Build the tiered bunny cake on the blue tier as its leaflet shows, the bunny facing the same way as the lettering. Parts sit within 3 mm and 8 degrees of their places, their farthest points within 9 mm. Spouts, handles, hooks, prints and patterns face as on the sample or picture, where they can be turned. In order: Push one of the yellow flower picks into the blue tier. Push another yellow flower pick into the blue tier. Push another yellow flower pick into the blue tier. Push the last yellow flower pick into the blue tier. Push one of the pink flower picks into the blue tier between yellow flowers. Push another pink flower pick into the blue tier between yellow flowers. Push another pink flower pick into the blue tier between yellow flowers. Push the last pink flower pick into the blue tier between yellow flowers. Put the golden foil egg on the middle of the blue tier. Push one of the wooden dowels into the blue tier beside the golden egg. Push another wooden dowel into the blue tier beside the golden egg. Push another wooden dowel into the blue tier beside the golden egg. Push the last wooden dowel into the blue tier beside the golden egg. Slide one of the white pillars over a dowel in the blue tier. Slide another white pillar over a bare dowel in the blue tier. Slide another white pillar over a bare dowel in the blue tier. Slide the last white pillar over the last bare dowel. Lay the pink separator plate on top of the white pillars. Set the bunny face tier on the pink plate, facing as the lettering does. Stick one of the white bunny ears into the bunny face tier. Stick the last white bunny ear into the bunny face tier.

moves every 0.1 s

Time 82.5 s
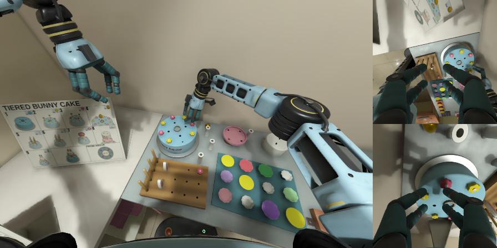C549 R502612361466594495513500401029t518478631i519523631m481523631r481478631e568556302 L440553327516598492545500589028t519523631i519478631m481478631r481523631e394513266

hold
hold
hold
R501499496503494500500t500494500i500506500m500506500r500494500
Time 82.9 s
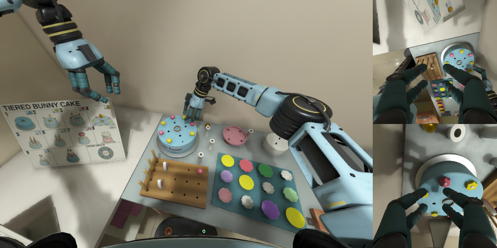C549 R502611361466594495513500401029t518478631i519523631m481523631r481478631e568555303 L440553327516598492545500589028t519523631i519478631m481478631r481523631e394513266

R502499493506487500500t500489500i500510500m500510500r500489500
R503499490509481499500
R503499488510478499500m500506500r500494500
R503500487510477499500
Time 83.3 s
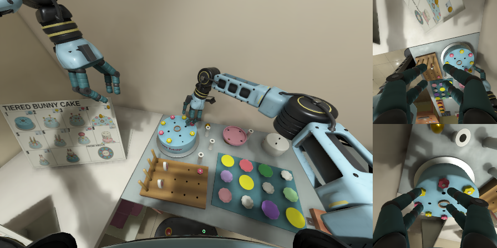C549 R503611359467594497529507405048t518467631i519531631m481532631r481468631e571555302 L440553327516598492545500589028t519523631i519478631m481478631r481523631e394513266

R503500487510477499500
R503500488510477498500
R503499488510477498500
R503499488509477498500
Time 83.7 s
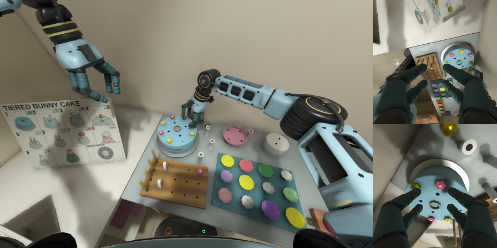C549 R503611355469595500552517416049t518467631i519532631m481533631r481467631e575555301 L440553327516598492545500589028t519523631i519478631m481478631r481523631e394513266

R503500488509477498500
R503500487509477498500e508497498
R503500487509477497500e507495498
R503500488509477497500
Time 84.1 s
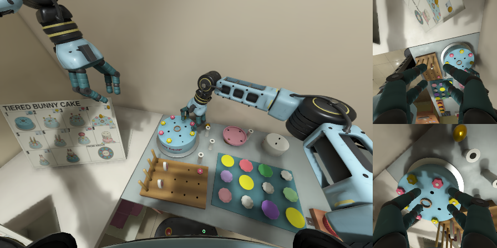C549 R504611352472596502572523435049t518467631i519532631m481533631r481467631e578554300 L440554327516598492545500589028t519523631i519478631m481478631r481523631e394513266

R502500488509476497500
R503500488509476497500
R503500488509476497500
R503500487508477497500
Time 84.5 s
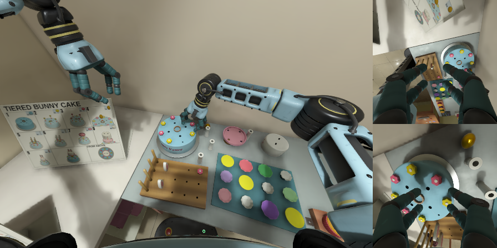C549 R505612348474596505587526458049t518467631i519532631m481533631r481467631e581554300 L440554327516598492545500589028t519523631i519478631m481478631r481523631e394513266

R503500488508477497500
R503500488508477497500
R503500488508476496500
R503500488508476496500
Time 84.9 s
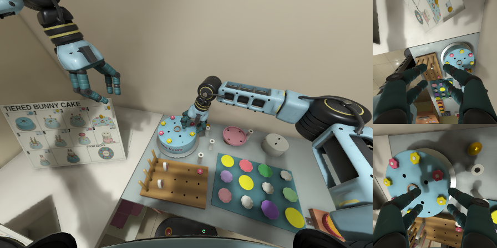C549 R506612345476597507596525484049t518467631i519532631m481533631r481467631e583553299 L440554327516598492545500589028t519523631i519478631m481478631r481523631e393513266

R503500487508476496500
R503501487508477496500
R502501487507477496500
R503501488507477495500
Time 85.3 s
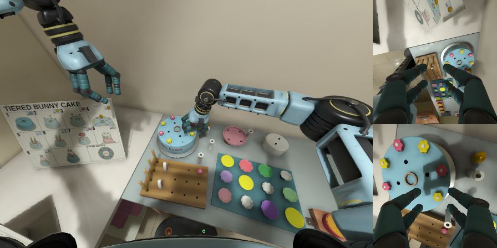C549 R507612341478597510597521512049t518467631i519532631m481533631r481467631e585553298 L440554327516598492545500589028t519523631i519478631m481478631r481523631e393513266

R503500488507476495500
R503500488507476495500
R502500488507476495500
R502501488507477495500
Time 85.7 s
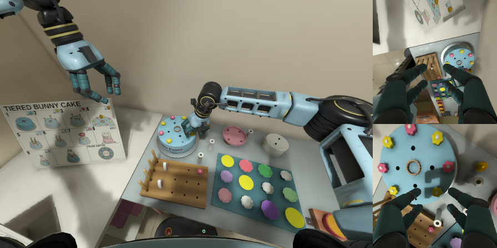C549 R507612338481597512591513539049t518467631i519532631m481533631r481467631e587552297 L440554327516598492545500589028t519523631i519478631m481478631r481523631e393513266

R503501488506477495500
R503501488506476495500
R503501488506476494500
R503501488506476494500
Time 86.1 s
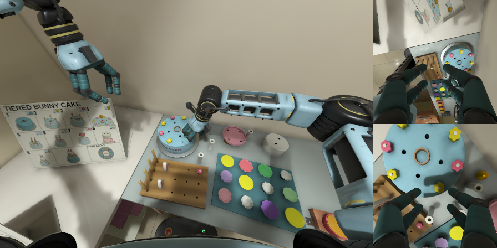C549 R508613334483597514579505562049t518467631i519532631m481533631r481467631e588551297 L440554327516598492545500589028t519523631i519478631m481478631r481523631e393513266

R503501488506476494500
R503501488506477494500
R502501487506476494500e501493499
R502501487506476494500
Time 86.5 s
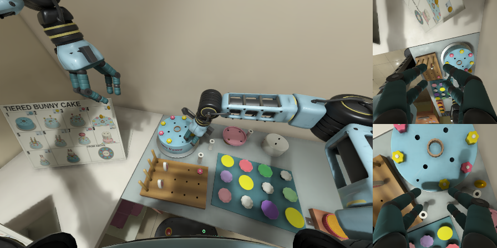C549 R509613331485598517560495580049t518467631i519532631m481533631r481467631e589550296 L440554327516598492545500589028t519523631i519478631m481478631r481523631e394513266

R502501488506476494500
R503501488505477493500
R503501488505477493500
R503502488505477493500
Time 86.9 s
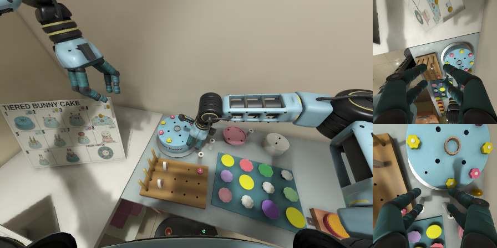C549 R509613328487597519539487591049t518467631i519532631m481533631r481467631e589547296 L440553327516598492545500589028t519523631i519478631m481478631r481523631e394513266

R503502488505476493500
R503502488505476493500
R503502488504476493500
R503502488504477493500
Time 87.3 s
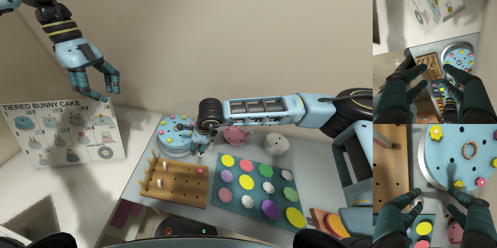C549 R510614324490597522509479597050t518467631i519532631m481533631r481467631e590546296 L440553327516598492545500589028t519523631i519478631m481478631r481523631e394513266

R503502488504477492500
R503502488504477492500
R502502487504476492500
R502502488504476492500
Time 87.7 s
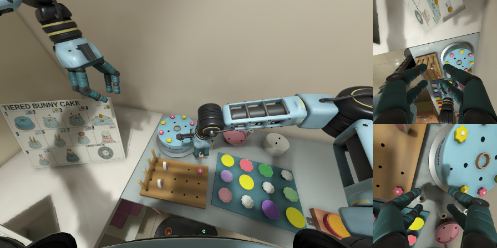C549 R511614320492597524482475595050t518467631i519532631m481533631r481467631e589545296 L440553327516598492545500589028t519523631i519478631m481478631r481523631e394513266

R502502488504477492500
R503503488504477491500
R503503488504477491500
R503503488503477491500
